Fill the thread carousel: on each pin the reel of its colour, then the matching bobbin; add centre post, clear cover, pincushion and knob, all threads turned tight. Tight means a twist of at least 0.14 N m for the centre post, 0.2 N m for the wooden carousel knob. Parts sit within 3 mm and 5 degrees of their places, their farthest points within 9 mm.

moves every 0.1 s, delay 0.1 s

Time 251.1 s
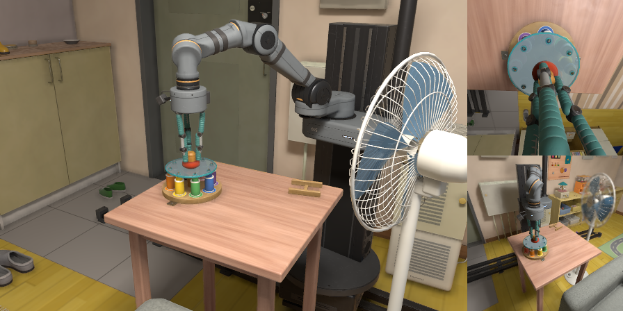C521 R469609533500600500533500406028e519530563

R499500500500500501508
R499500500
hold
R500500499500488500500
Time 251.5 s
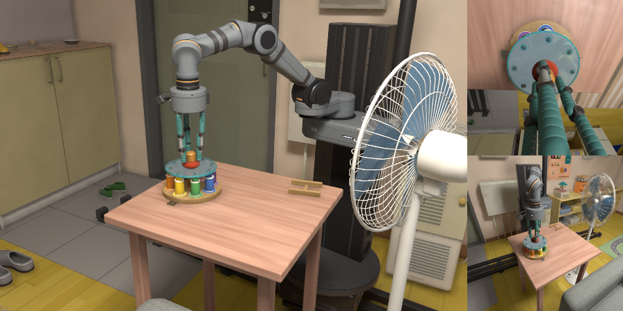C521 R469609533500600500533500406036e519529564

R500500500500467500500
R500500500500453500500
R501500500500449500500
R501500500500448500500
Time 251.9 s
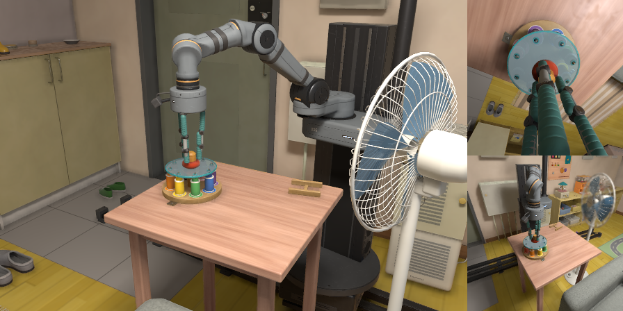C521 R469609533500600500576500434036e519529564

R500500500500448500500
R500500500500448500500
R500500500501448500500
R500500500501449500500
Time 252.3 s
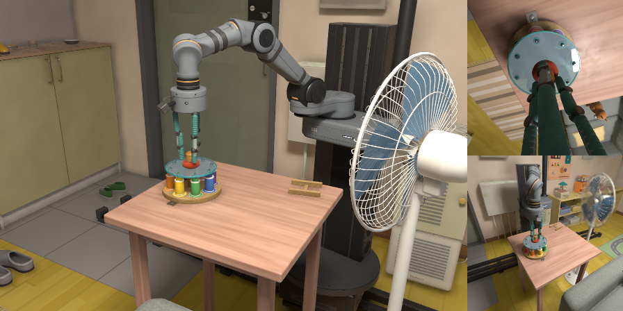C521 R469609533500600500600500508036e518528566

R500500500500449500500
R500500500500448500500
R500500500500448500500
R500500500500448499500
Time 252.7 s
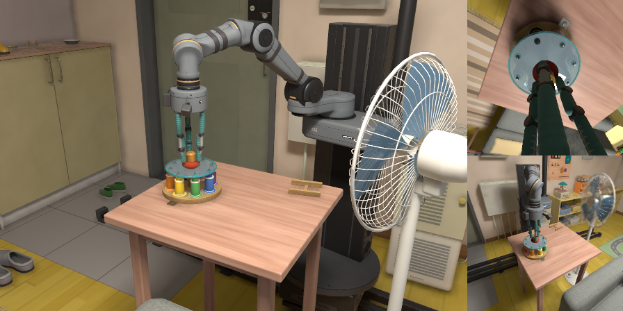C521 R469609533499600501565500576036e517528567

R500500500500448499500
R500500500500449500500
R500500500500449500500
R500500500500448500500
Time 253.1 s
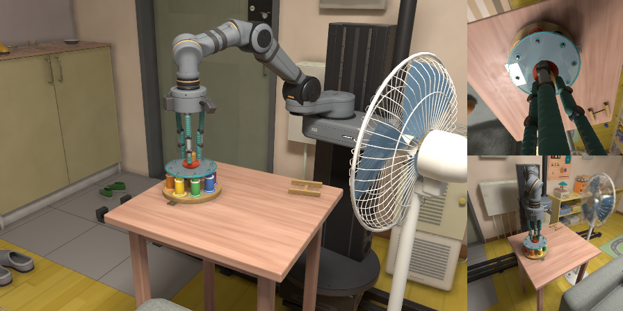C521 R469609533499600500492500600036e516529568

R500500500500448500500
R500500500500449500500
R500500500501448500500
R500500500501448500500
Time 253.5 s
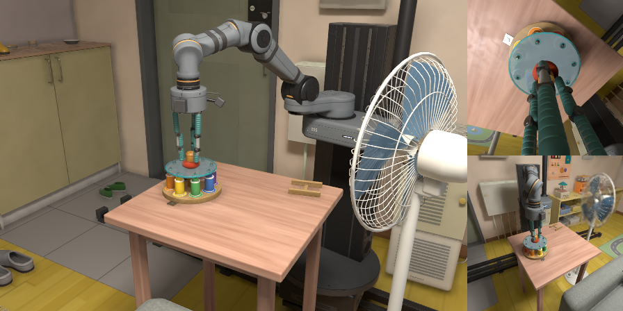C521 R469609533499600500423500564036e515529569

R500500500500448500500
R500500500500448500500e496505504
R500500501500448500500
R500501501501449500500
